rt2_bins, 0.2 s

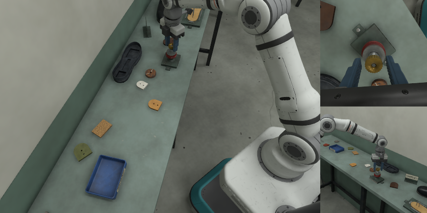R 700 1 97, -1 0 -100, -100 -3 1, 44. Camera 105 509 736, 46 -33 -82, -60 -80 -1

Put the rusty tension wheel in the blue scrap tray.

0 127 128 137 128 128 128 153
